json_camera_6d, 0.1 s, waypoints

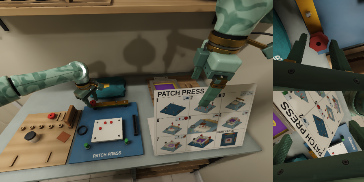R 192 -11 332, 0 71 71, -19 70 -69, 110. L -247 61 611, 0 71 71, -44 64 -64, 44. Base. Camera 551, 0 -71 -71
{"right": {"position": [0.192, -0.011, 0.332], "rotation": [0.982, 0.130, -0.134, -0.187, 0.696, -0.693], "gripper": 0.110}, "left": {"position": [-0.247, 0.061, 0.611], "rotation": [0.900, 0.306, -0.311, -0.437, 0.636, -0.636], "gripper": 0.044}, "base": [0.000, 0.000, 0.000]}

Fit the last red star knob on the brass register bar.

{"right": {"position": [0.192, -0.011, 0.332], "rotation": [0.980, 0.142, -0.143, -0.201, 0.694, -0.691], "gripper": 0.110}, "left": {"position": [-0.282, 0.050, 0.586], "rotation": [0.901, 0.304, -0.308, -0.433, 0.637, -0.638], "gripper": 0.043}, "base": [0.000, 0.000, 0.000]}
